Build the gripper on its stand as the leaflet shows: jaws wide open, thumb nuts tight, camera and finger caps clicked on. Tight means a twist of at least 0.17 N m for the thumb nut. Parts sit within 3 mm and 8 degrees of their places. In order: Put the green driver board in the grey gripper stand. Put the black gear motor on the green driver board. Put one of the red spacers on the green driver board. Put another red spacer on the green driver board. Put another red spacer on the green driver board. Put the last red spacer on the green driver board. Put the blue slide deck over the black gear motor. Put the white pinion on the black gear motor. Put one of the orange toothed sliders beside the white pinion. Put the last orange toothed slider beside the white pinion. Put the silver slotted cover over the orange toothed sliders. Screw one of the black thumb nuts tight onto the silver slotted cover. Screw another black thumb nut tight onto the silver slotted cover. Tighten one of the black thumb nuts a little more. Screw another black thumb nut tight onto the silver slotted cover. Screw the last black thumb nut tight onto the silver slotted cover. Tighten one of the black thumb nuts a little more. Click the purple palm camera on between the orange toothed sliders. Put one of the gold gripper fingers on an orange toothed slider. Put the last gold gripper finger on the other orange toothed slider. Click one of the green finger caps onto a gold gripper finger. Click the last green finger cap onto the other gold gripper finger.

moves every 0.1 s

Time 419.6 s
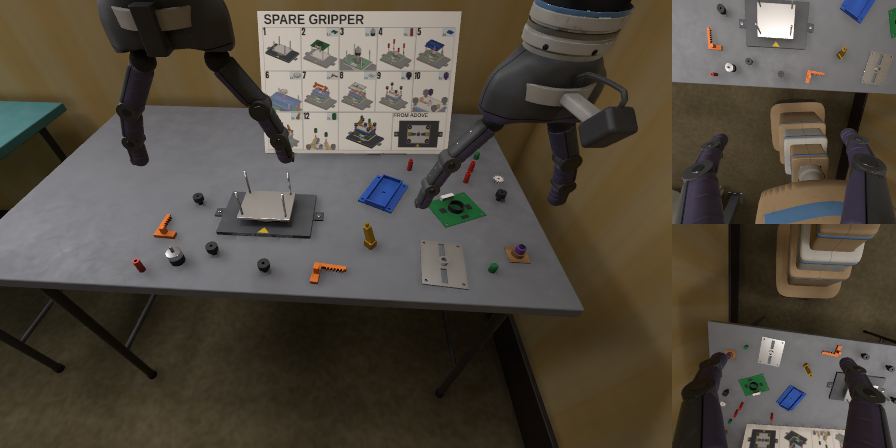C547 R540558315500600500400500497126t500426646i500574647e581482275 L466547319500600500600500503126t500575646i500426647e435480269 E498546

R500499499 L499499498
R499496499e499501504 L499497498
R499491498e501500508 L499491498e502492498
R500484498e502495511 L500484499e502484496
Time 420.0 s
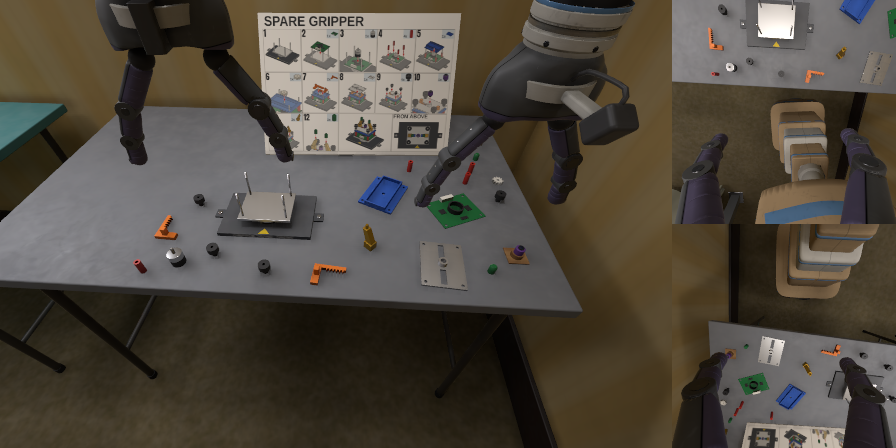C547 R540558315500600500400500497126t500426646i500574647e581484276 L466546319500600500600500503126t500575646i500426647e436481269 E498546

R500477498e501490511 L500477498e503478496
R499472499e499486509 L500472498e505475495
R499471499e497483506 L499471499e505476495
R499473499e496480502 L499473499e504477496
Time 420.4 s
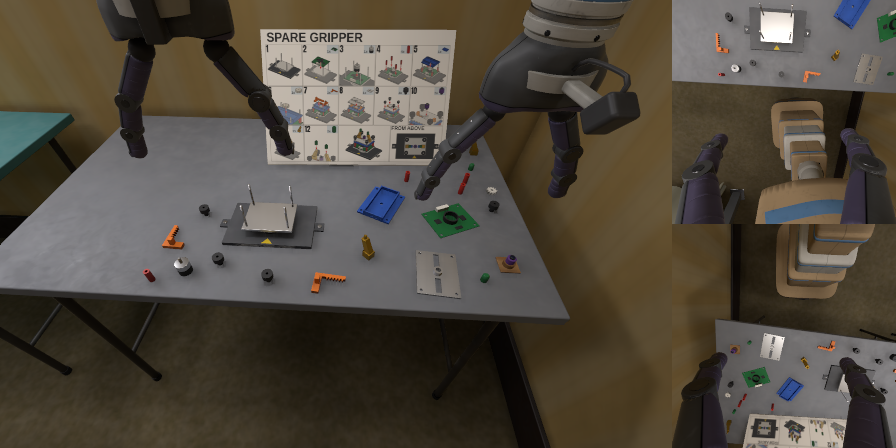C547 R540556316500600500400500497126t500426646i500574647e581488281 L466545320500600500600500503126t500575646i500426647e437480267 E498546

R500477498e497480501 L499476499e502478498
R499478499e498479501 L500478499e501478499
R499477499e498478500 L499478499e501478500
R499476499e497478500 L499476498e502478499
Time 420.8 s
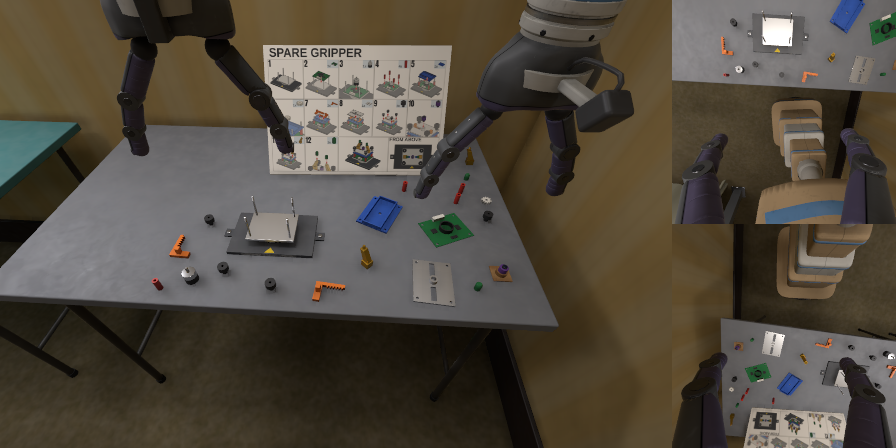C547 R540557317500600500400500497126t500426646i500574647e581488281 L466545321500600500600500503126t500575646i500426647e437480267 E498546

R500476498e498479500 L499476498e502479499
R500478498e498479501 L500478499e501479499
R500481499e499480502 L500481499e499479501
R499487499e500484503 L499486499e498482502
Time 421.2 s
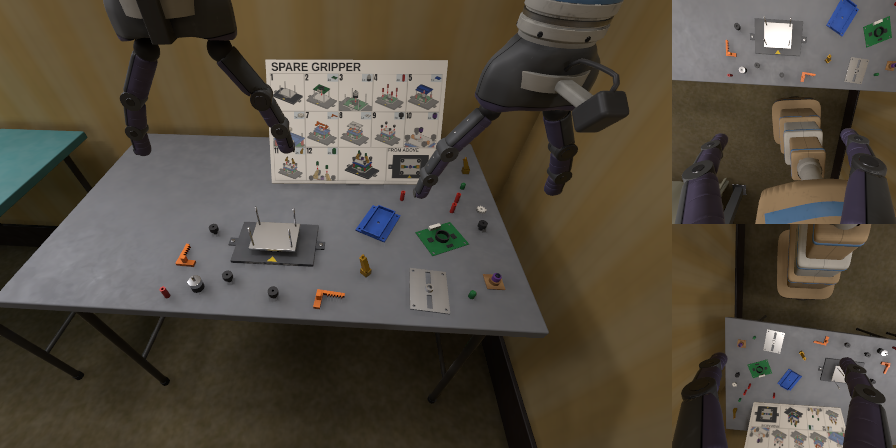C547 R540558318500600500400500497126t500426646i500574647e581488282 L466546322500600500600500503126t500575646i500426647e437479266 E498546

R499493499e500493503 Le498491502
hold
hold
R500498498
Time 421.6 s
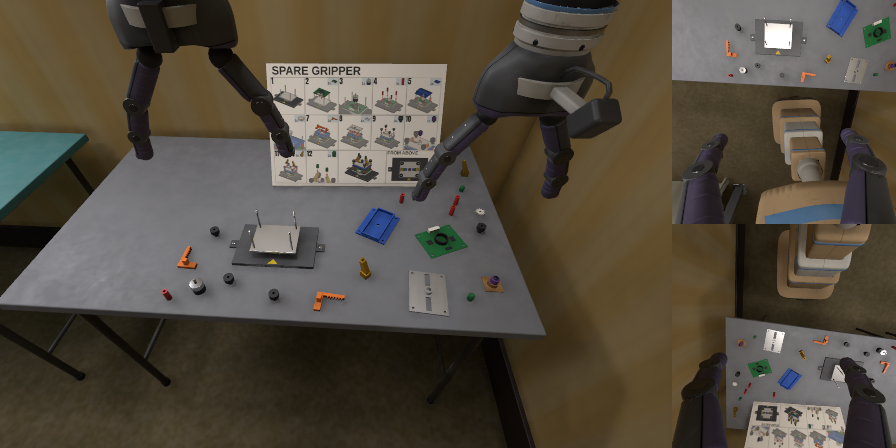C547 R540558318500600500400500497126t500426646i500574647e581488282 L466547322500600500600500503126t500575646i500426647e437478266 E498546

L500498498
R501500498
R509507496e509500497
R518515494e519499493
